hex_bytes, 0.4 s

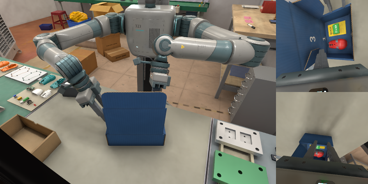R -145 506 471, 39 92 -1, 3 0 100, 44. L 46 442 404, -15 88 -45, -1 46 89, 0. Base. Camera 595, -1 63 78, 100 1 0

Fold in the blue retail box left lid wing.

800800800800800800A8783E73A8788077F9801FFF800800800
